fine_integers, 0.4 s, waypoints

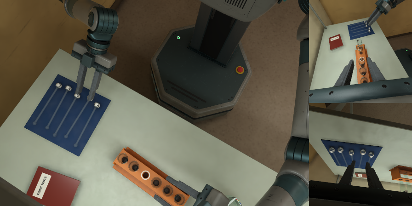R 578 -242 70, 68 2 -73, -3 100 0, 36. L 708 135 186, -5 -69 -72, -100 7 0, 46. Camera 714 103 983, -24 -14 -96, -51 86 0
57794,-24231,6951,-350,23882,194,3579,70771,13528,18585,16983,-18305,6865,4601

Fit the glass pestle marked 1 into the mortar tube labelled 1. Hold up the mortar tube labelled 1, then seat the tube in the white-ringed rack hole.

57534,-23948,4972,-385,23848,106,1838,70493,12041,15380,16983,-18301,6862,4601
